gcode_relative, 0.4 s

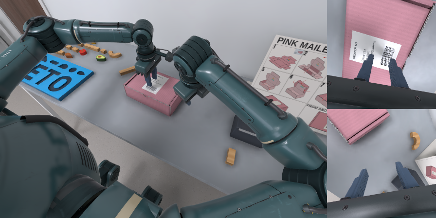R 457 -193 940, 42 -4 -91, 83 -40 39, 60. L 518 16 872, 10 -1 -99, -99 3 -10, 34. Base. Camera 114 -257 1303, 53 29 -80, 46 -89 -1

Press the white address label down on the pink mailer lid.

T2 G91 G1 X-13.3 Y75.0 Z30.8 A-2.0 B-3.1 C6.7 S60.1
